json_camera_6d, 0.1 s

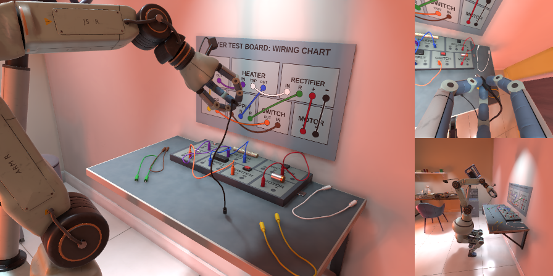R 62 -89 727, 72 55 43, 31 29 -90, 9, tips 0 -12 144, 11 6 146, -11 6 146. Base. Camera 505, 1 -93 -36
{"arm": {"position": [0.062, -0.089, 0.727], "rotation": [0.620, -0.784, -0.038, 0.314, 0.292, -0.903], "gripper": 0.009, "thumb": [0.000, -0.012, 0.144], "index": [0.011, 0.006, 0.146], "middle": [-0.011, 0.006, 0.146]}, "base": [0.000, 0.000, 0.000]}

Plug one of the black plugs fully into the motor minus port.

{"arm": {"position": [0.072, -0.056, 0.739], "rotation": [0.706, -0.706, 0.048, 0.284, 0.221, -0.933], "gripper": 0.000, "thumb": [0.000, -0.008, 0.143], "index": [0.000, 0.003, 0.141], "middle": [0.000, 0.002, 0.140]}, "base": [0.000, 0.000, 0.000]}
